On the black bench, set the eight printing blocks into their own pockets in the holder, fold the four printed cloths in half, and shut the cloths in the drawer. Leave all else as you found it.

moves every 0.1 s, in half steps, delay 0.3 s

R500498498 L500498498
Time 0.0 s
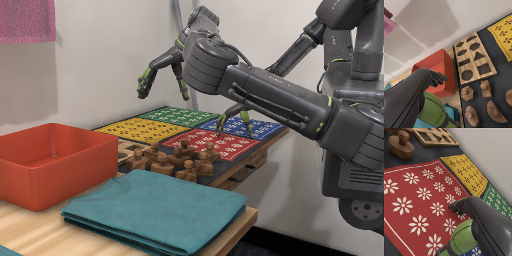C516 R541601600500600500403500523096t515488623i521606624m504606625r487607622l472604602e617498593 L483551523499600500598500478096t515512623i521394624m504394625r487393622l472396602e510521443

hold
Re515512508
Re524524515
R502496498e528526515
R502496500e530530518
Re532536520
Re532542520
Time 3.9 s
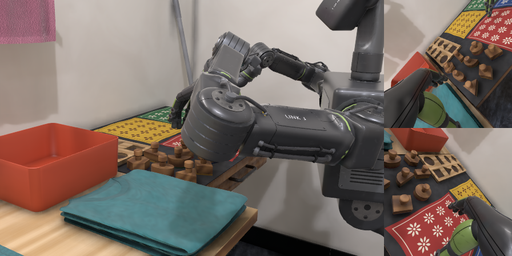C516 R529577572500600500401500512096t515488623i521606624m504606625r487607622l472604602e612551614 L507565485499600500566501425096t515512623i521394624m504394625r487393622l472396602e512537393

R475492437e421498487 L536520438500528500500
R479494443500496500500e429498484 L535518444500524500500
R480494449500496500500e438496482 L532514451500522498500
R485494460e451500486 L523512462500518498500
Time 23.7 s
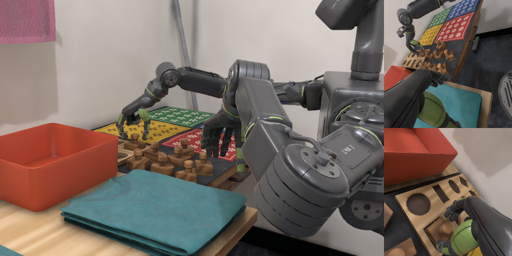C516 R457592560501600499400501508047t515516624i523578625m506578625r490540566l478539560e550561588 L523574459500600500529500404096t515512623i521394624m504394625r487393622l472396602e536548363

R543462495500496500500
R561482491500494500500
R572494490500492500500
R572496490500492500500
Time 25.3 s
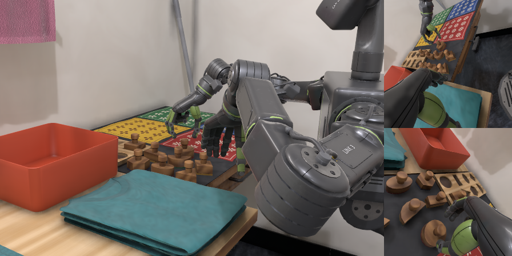C516 R497590555500600499400500495047t515516624i523578625m506578625r490540566l478539560e577562607 L523574459500600500529500404096t515512623i521394624m504394625r487393622l472396602e536548363

hold
R500496498t500505500i500495500m500495500
hold
R500496498t500505500m500495500
Rt500504500i500496500m500495500
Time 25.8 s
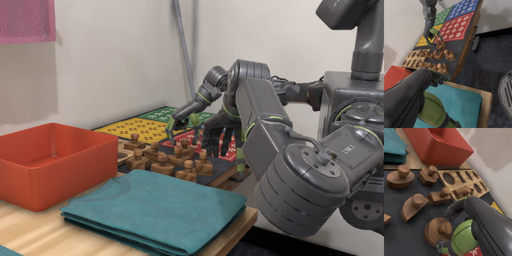C516 R497594555500600499400500495047t515516624i523578625m506578625r490540566l478539560e577564607 L523574459500600500529500404096t515512623i521394624m504394625r487393622l472396602e536548363

Rt500504500i500496500
Rt500504500i500496500m500496500
Rt500504500i500496500m501496500
Rt500504500i500496500m501496500
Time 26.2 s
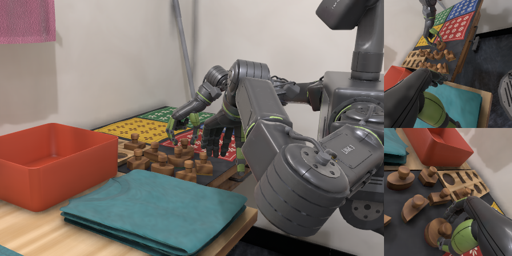C516 R496594554500600499400500495036t515521624i523573625m506572625r490540566l478539560e577564606 L523574459500600500529500404096t515512623i521394624m504394625r487393622l472396602e536548363

Rt500504500i500496500m500495500
Rt500505500i500496500m500495500
Rt500499500i500496500m500495500
Rt500499500i500496500m500501500
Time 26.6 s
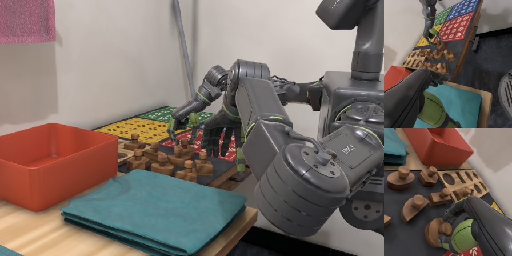C516 R496593554500600499400500495026t515526625i523567625m507566625r490540566l478539560e577564606 L523574459500600500529500404096t515512623i521394624m504394625r487393622l472396602e536548363

Ri500496501m500501500
Ri500496500
Rt500507498i500499499m500497499
Rt501514497i499497498m500494498r500500497l501501498
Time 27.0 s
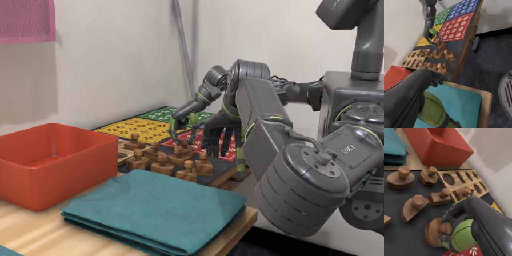C516 R496593554500600499400500495021t515526625i523563625m507563626r490540566l478539560e577564606 L523574459500600500529500404096t515512623i521394624m504394625r487393622l472396602e536548363

Rt501512497l501501497
Ri499495498r500500497
Rt501512497i499493498m499494498r500500497l501500498
Rt501514496i499492497m499492497r500500497l501500498
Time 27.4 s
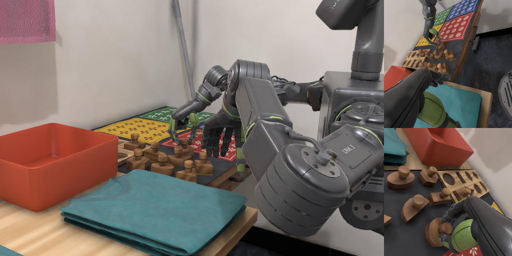C516 R496594554500600499400500495018t515529624i524562625m507563625r490540564l479539558e577564606 L523574459500600500529500404096t515512623i521394624m504394625r487393622l472396602e536548363

Rr500500497l500500498
Ri499492498r500500497l500500498
Ri499493498l500500498
R502488500r500501497l500501498
R502474500
